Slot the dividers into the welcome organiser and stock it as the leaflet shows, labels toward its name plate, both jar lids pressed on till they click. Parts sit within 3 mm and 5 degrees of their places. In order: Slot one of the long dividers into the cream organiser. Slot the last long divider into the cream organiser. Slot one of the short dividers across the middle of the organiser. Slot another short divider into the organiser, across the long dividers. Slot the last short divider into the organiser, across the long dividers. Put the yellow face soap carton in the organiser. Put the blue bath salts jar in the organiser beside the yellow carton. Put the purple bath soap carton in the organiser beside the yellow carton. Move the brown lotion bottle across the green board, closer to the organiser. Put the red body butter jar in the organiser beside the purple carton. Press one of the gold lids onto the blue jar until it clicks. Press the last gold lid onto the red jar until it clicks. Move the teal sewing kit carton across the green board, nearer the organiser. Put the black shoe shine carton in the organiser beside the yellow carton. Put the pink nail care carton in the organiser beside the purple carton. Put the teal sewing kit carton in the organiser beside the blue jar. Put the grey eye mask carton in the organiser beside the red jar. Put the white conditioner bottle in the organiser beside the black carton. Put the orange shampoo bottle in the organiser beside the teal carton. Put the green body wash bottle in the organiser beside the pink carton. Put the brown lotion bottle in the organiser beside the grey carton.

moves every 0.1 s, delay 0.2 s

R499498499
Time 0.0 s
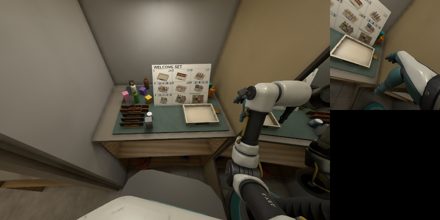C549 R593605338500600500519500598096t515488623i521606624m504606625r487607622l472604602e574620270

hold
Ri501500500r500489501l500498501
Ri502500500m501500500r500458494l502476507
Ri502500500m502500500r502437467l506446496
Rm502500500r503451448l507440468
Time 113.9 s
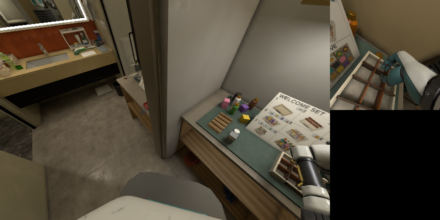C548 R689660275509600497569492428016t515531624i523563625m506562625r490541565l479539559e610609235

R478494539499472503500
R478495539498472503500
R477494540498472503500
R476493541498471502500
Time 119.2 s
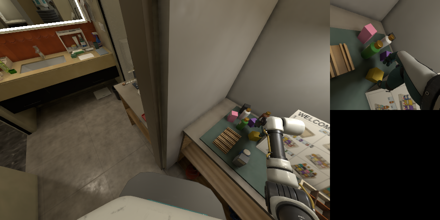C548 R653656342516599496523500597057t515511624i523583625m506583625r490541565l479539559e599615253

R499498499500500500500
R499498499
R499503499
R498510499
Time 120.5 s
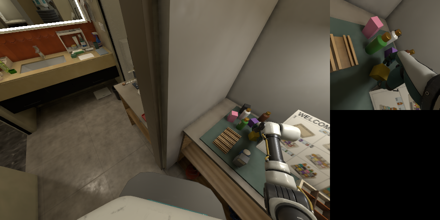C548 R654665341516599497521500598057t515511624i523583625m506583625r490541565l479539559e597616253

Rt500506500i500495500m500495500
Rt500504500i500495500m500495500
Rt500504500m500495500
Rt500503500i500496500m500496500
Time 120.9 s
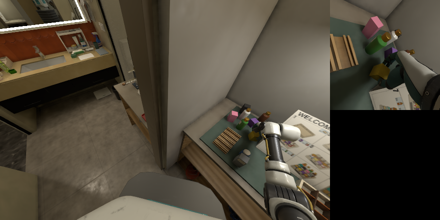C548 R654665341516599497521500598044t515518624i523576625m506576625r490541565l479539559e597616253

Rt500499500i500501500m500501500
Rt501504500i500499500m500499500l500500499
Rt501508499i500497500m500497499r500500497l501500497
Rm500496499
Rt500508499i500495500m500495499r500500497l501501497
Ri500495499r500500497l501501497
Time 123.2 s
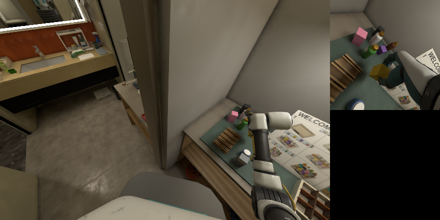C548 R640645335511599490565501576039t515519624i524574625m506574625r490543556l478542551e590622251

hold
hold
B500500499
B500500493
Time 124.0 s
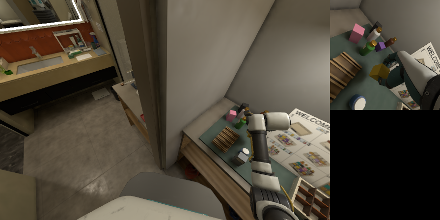C548 R638645334510599489567501574039t515519624i524574625m506574625r490543556l478542551e589623251

R499498499 B499500433
B499499428
B499499425
B499500427
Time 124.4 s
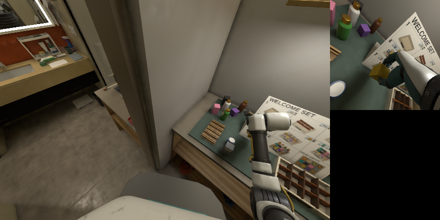C548 R639645334510599489567501574039t515519624i524574625m506574625r490543556l478542551e589623249

B500500432
B500500438
B499500450
B499500462
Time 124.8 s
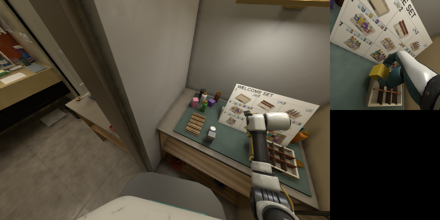C548 R639645335510599489567501574039t515519624i524574625m506574625r490543556l478542551e589623251

Rt500509498 B500500477
B500500491
hold
hold
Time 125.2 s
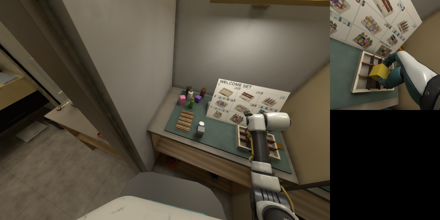C548 R639645335510599489567501574039t515520624i524574625m506574625r490543556l478542551e589623252

hold
hold
R499498499500501500500
R499497497500506500500
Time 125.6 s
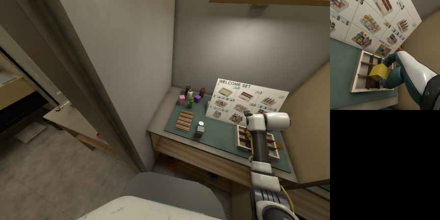C548 R639645334510599489567501574039t515520624i524574625m506574625r490543556l478542551e589623251

R499497495500512500500
R499497494499518499500
R500498494499522499500
R500499494499525500500
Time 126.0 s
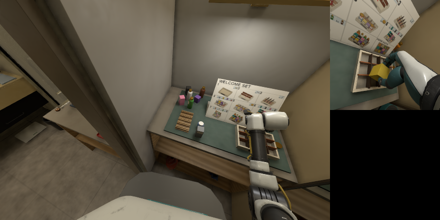C548 R639645333509599488575502567039t515520624i524574625m506574625r490543556l478542551e588623252

R501498493499526500500
R501499492499526500500
R501499492499526500500
R501500492499526500500
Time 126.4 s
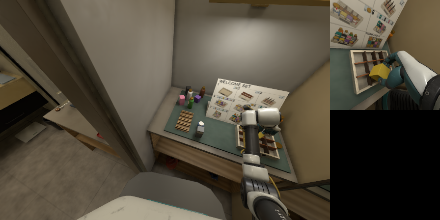C548 R639645331504599484593502538039t515520624i524574625m506574625r490543556l478542551e584623258

R501500492499526499500
R502501492499526499500
R502502492500525499500
R503504491500525499500
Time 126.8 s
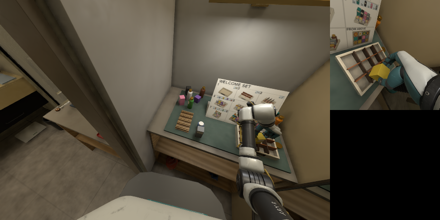C548 R640646328498599483600502503039t515520624i524574625m506574625r490543556l478542551e582620265

R503506492501523499500
R503509493501517499500
R502508496500511498500
R500505497500505499500
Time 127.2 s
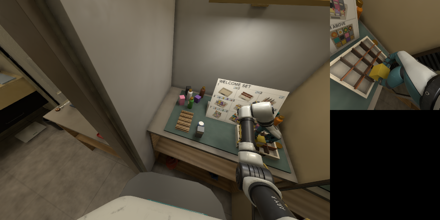C548 R641649325494599485595501470039t515520624i524574625m506574625r490543556l478542551e582617270

hold
R499498499500500500500
R499498499
hold
R499501500
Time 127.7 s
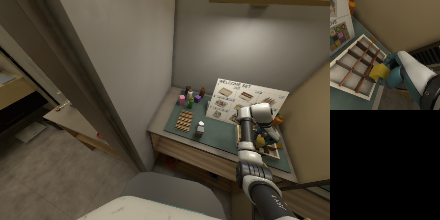C548 R642651324494599486593500463039t515520624i524574625m506574625r490543556l478542551e582617271

R499507500
R499512500
R499516499500501500500
R499516499
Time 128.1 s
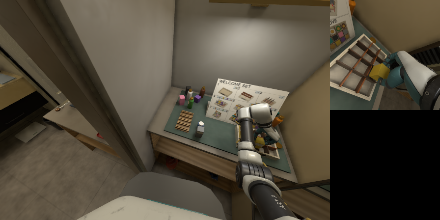C548 R642653324494599485593500464039t515520624i524574625m506574625r490543556l478542551e582617271

R498515499
R498512499
R499509499
R499505499
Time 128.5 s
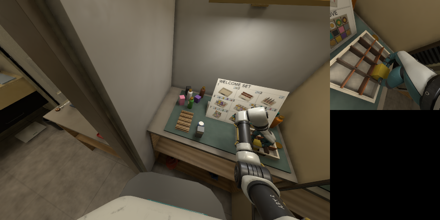C548 R642660324494599485593500463039t515520624i524574625m506574625r490543556l478542551e581617271

hold
hold
R499499499
hold
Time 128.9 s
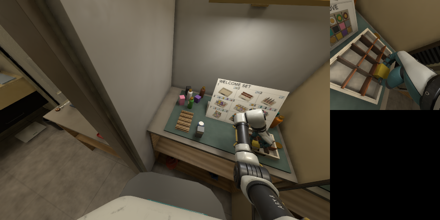C548 R642663324494599485593500463039t515520624i524574625m506574625r490543556l478542551e580617271

Rt500507500i499497500m500497500
Rt500502500i500499500m500499500
Rt500499500i500501500m500501500
Rt500497500i500503500m500503500
Rt500495500i500505500m500505500
Rt500492500i500508500m500508500r500499502l501498502
Rt500494500i500506500m500506500r500498506l500499503
Rt500497500r500499504l500498506
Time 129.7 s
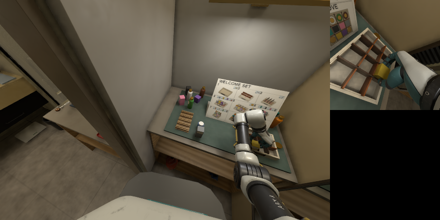C548 R642663324494599485593500463051t515514624i524579625m507580625r490543557l478541552e580617271

hold
Rr500500502l500500503
Rl501500502
Rr500500502
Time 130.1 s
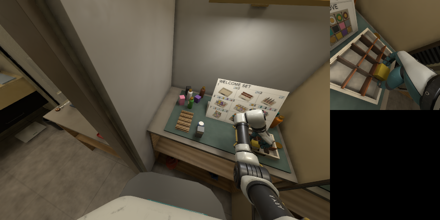C548 R642663324494599485593500463057t515511624i524583625m507583625r490541562l478539558e580617271

Rr500500502
Rr500500502l500500501
R499496499
R498488499r500500501
R498479499500499500500r500499501l501500500
R494475502501492500500
R490477504501484499500r500499501
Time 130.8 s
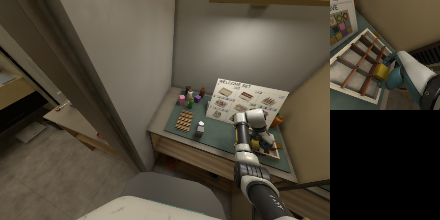C548 R642661324494599486593500463057t515511624i524583625m507583625r490541565l478539559e581617270

R485483506501477499500
R483487508501473499500
R482489509501471500500
R483490509502471500500
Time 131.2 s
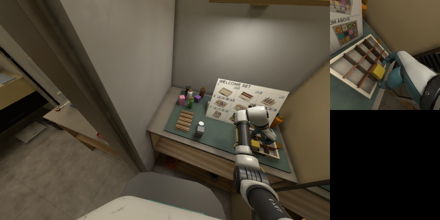C548 R639654326497599486598500481057t515511624i524583625m507583625r490540566l479539559e579621267

R483491508502471500500
R483491508502472500500
R482491508502471500500
R482492509502471501500
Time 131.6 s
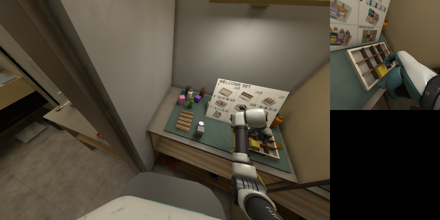C548 R632650330503599488597500525057t515511624i524583625m507583625r490540566l479539559e576626258

R482493508502471501500
R483493509502472501500
R482494509501471501500
R481494509501472501500
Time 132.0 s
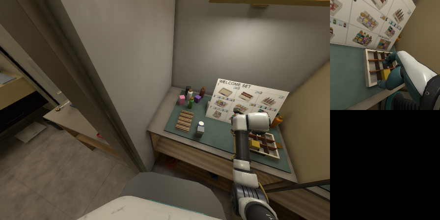C548 R626648334506599492582499557057t515511624i524583625m507583625r490540566l479539559e576628253

R480495509501472502500
R479496509501471502500
R479498509501471502500
R477500510501472502500
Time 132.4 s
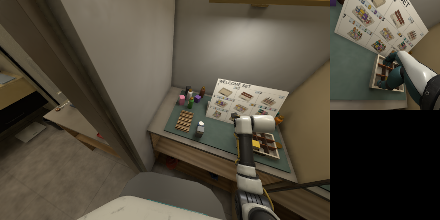C548 R619646337507600496554500584057t515511624i524583625m507583625r490540566l479539559e578629249

R476502510500472503500
R473503511500471503500
R472505512500471503500
R471506513500472502500
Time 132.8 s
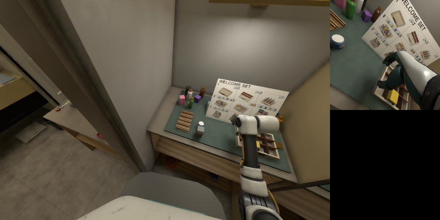C548 R610647342506600499517500598057t515511624i524583625m507583625r490540566l479539559e581628248

R470507514500472502500
R469507514500471501500
R470507515500471501500
R470506515500471501500
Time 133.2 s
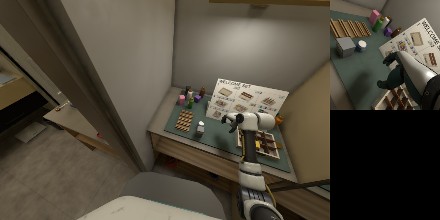C548 R599650347503600500478501597057t515511624i524583625m507583625r490540566l479539559e579627253

R469506515499471501500
R469506515499471501500
R469506515500472501500
R470507514500472501500
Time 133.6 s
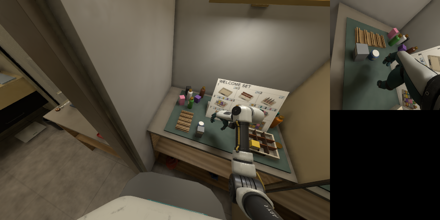C548 R587653353502600501441501581057t515511624i524583625m507583625r490540566l479539559e575624263

R469507514500472501500
R471506514500473500500
R476504512500478500500
R482502508500484500500
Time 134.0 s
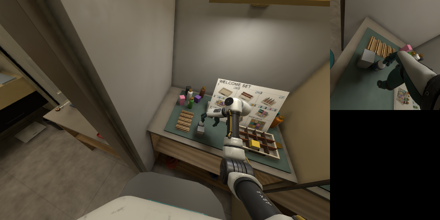C548 R574657359500600500412500548057t515511624i524583625m507583625r490540566l479539559e567616279

R489500504500491500500
hold
hold
hold
